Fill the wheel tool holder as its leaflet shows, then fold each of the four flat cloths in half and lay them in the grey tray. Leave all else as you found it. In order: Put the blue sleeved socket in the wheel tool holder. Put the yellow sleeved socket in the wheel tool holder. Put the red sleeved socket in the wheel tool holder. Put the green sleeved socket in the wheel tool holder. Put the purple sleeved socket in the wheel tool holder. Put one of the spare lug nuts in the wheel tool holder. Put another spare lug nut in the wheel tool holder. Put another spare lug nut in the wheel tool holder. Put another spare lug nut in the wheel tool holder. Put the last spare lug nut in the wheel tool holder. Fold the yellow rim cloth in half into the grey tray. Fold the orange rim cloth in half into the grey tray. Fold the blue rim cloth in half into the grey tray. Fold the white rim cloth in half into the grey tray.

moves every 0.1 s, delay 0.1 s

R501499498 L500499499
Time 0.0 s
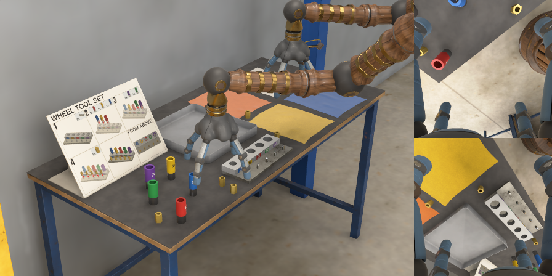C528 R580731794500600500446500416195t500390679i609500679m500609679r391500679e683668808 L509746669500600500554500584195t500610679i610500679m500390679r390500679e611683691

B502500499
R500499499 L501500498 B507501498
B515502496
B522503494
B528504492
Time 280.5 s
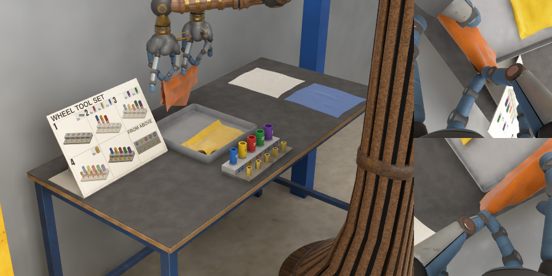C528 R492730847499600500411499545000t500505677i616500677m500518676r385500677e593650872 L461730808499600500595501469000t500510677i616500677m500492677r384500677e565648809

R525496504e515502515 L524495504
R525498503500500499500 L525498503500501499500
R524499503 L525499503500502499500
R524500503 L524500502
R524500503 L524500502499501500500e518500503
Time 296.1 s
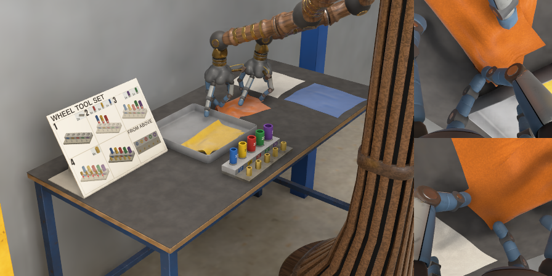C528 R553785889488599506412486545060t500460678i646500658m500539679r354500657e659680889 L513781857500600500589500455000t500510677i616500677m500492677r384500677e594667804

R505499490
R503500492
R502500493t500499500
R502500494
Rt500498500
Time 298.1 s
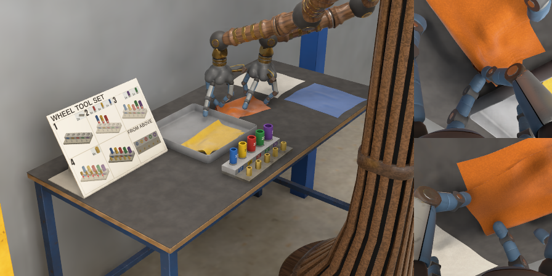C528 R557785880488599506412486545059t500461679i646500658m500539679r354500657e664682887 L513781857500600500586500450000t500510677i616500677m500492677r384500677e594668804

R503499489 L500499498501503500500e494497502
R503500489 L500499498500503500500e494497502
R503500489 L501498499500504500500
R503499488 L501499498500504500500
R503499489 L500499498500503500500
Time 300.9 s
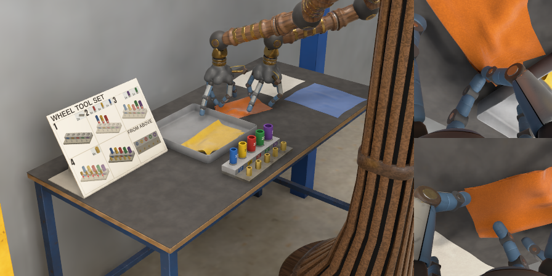C528 R561782868488599506412486545060t500460679i646500658m500539679r354500657e667683886 L513781857500600500579500439000t500510677i616500677m500492677r384500677e594668804

R498494504499502498500
hold
hold
L501499498
R500499499t500503500m500497500
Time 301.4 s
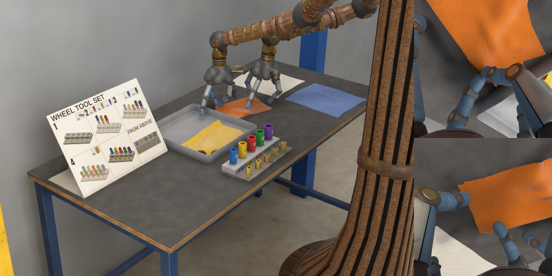C528 R560780870490599505412489547060t500460679i646500658m500539679r354500657e665682887 L513781857500600500579500439000t500510677i616500677m500492677r384500677e594668804

R498498504499502499500t500509500m500492500
R495498510498504497500t500507500m500495500
R494499513498505496500t500507497i498500502m500489496r503500502
R494499514498505496500t500502500i501500500m500498500r500499500
R494499513498504496500t500504501m500497501r499500499e484494503
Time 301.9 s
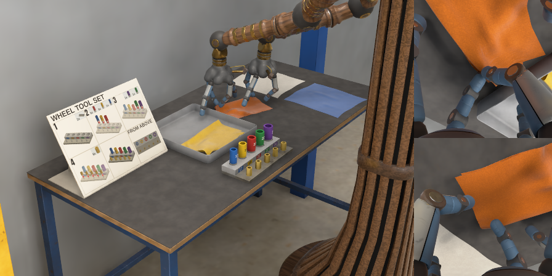C528 R558779874494600503415493552045t500468678i646500658m500532678r355500658e662682887 L513781857500600500579500439000t500510677i616500677m500492677r384500677e594668804

R494499513498504496500t500502502m500499502e483493503
R494498513498505497500t500504498i499500501m500494497r501500500e483495502
R494499512498505497500t500514493i496500503m500479490r506500505
R494501510498504497500t500501500i500500499m500499500r499500500
R494502506499503497500t500496503
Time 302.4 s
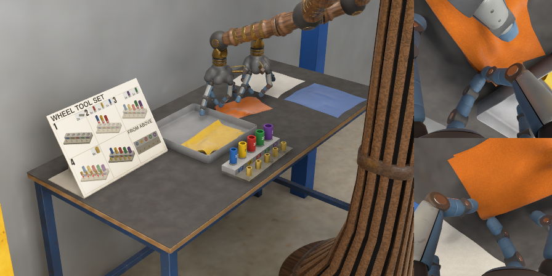C528 R555780883502600498420503560020t500479675i643500660m500518674r357500660e654679888 L513781857500600500579500439000t500510677i616500677m500492677r384500677e594668804

R495502503499502498500i503500497m500510505
R496501502500502499500
Ri501500500
hold
hold
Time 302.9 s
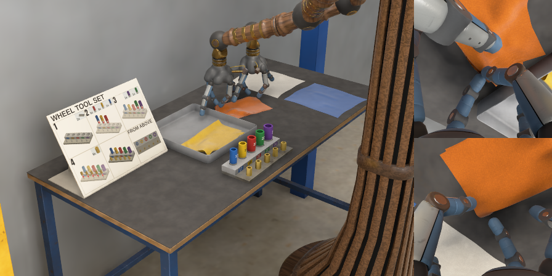C528 R552781885505600497422506562036t500472679i646500657m500527678r354500657e649679887 L513781857500600500579500439000t500510677i616500677m500492677r384500677e594668804

R500500498
R499501498
R498502498
R497503498
R497504498
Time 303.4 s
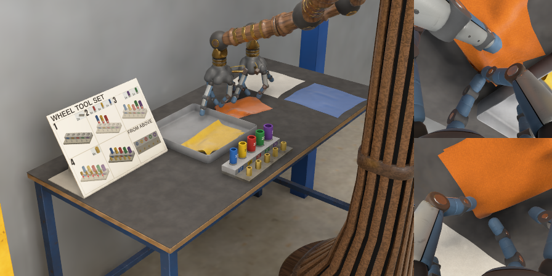C528 R552782884505600497422506562036t500472679i646500658m500527679r354500657e648679887 L513781857500600500579500439000t500510677i616500677m500492677r384500677e594668804

R497504498
R498505498500499501500
R499506498
R500505499
R500504499
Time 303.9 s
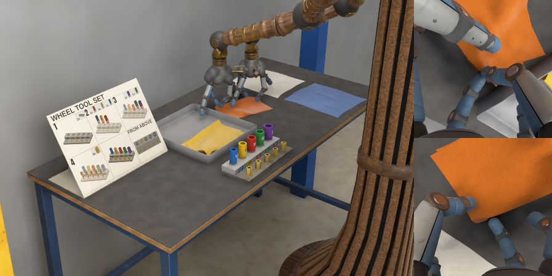C528 R551785884504600497421505562036t500472679i646500658m500528679r354500657e647680885 L513781857500600500579500439000t500510677i616500677m500492677r384500677e594668804

R500502499
R500501499
hold
Rm500501501
hold
Rt500500499
Rt500504500m500499501
R501500498t500506500m500496501
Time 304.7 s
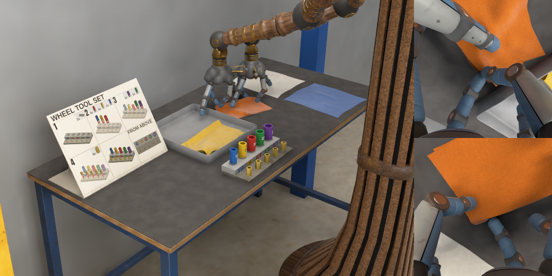C528 R550786884504600497421505562035t500472679i646500658m500527678r354500657e646681885 L513781857500600500579500439000t500510677i616500677m500492677r384500677e594668804

hold
R502501497t500506500m500495500
R504501496t500506500m500493500
R505502495t500506500m500493499
R505502494t500506500m500493499
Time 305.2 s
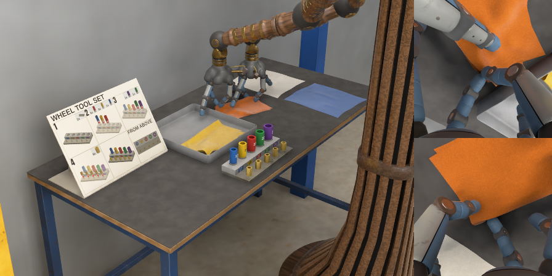C528 R551786884503600497421504562021t500482679i646500658m500523680r354500657e647681885 L513781857500600500579500439000t500510677i616500677m500492677r384500677e594668804

R505502494t500506500m500492499
R504501495t500506499
R504501495t500506499m500493499
R504501495t500506500m500493499
R504501496m500493499
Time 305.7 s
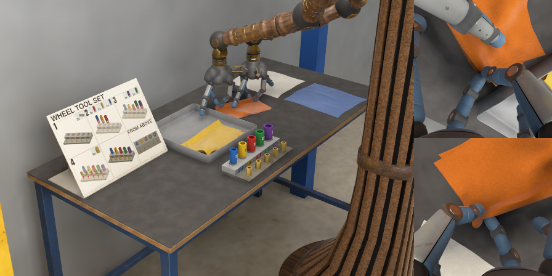C528 R552786883503600497422504562004t500491679i646500658m500515679r354500657e649681885 L513781857500600500579500439000t500510677i616500677m500492677r384500677e594668804

Rt500505500m500494499
Rt500506500m500493499
Rm500491500
Rt500506497m500491495r501500501
Rt500514494i496500503m500483490r505500504
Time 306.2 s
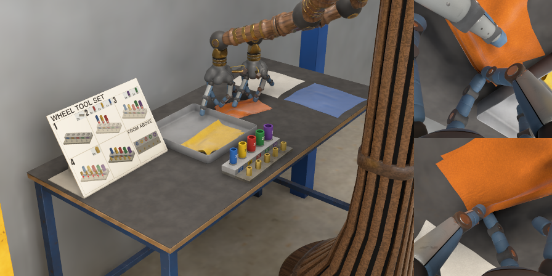C528 R553786882503600497422504562000t500493682i646500658m500513682r354500657e649681885 L513781857500600500579500439000t500510677i616500677m500492677r384500677e594668804

Rt500519490i492500507m500476484r507500506
R502503497i492500506r508500506
Rt500518490i492500506r508500506
Ri492500506r508500506
Rt500521488i492500505m500471481r508500505
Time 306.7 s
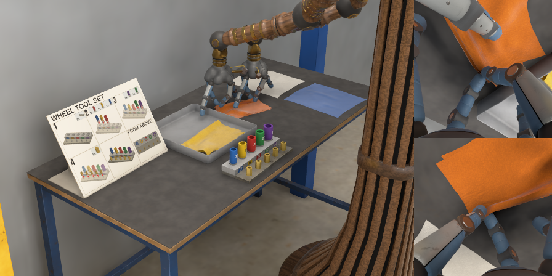C528 R553786882503600497422504562000t500495681i636500666m500514682r364500665e649682885 L513781857500600500579500439000t500510677i616500677m500492677r384500677e594668804

Rt500529482i492500505m500460471r508500505
Rt500531480i492500505m500458468r508500505
R502501497i492500505m500457468r508500505e496497501
R502499497t500531480i492500504r509500505
R502494498r507500504
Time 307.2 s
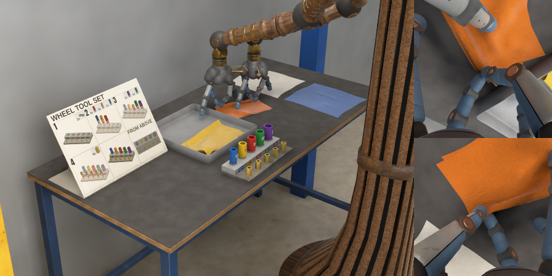C528 R553786882503600497421504562000t500495681i624500674m500514682r376500673e649681885 L513781857500600500579500439000t500510677i616500677m500492677r384500677e594668804

R502490497500500500500i496500502r505500502
R503486497i496500502r504500501 L501496497
R503485495501500501500r503500501 L502494496
R504484496 L503491496
R504484495 L504489495
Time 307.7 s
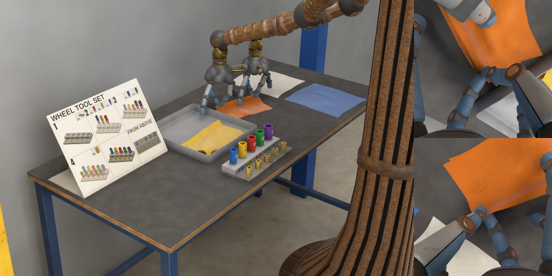C528 R554780881502600498421503562000t500495681i617500677m500514682r384500677e652680887 L514779856500600500579500439000t500510677i616500677m500492677r384500677e595667804

R504484496 L504486494
R504485495501500501500 L504484493
R504485495e504495505 L505483493
R504485495e502494506 L505483493
R503486496e502495504 L504485494
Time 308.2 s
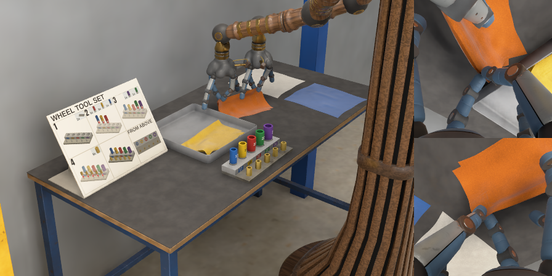C528 R556771879501600499421502562000t500495681i616500677m500514682r384500677e657678889 L516771854500600500579500439000t500510677i616500677m500492677r384500677e602666805

R503489497500500500500 L503488494
R502492497 L503491495
R501494497501500500500 L502494496
hold
R500498499500500500500
